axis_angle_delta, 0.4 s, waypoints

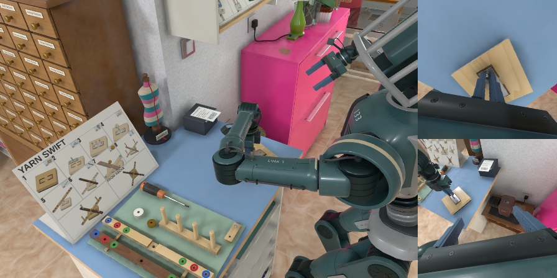R 399 -290 237, 59 49 -64, 64 -77 0, 110. L 462 68 54, -1 0 -100, 48 -88 0, 10. Base. Camera -50 834 909, 52 -57 -64, -77 -64 -6

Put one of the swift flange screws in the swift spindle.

right position: 0.0 0.0 0.0; rotation: -0.77 0.24 -0.59 0.1
left position: 0.0 0.0 -0.6; rotation: -0.06 -1.00 -0.04 0.1; gripper: 0.7
base: 0.0 0.0 0.0
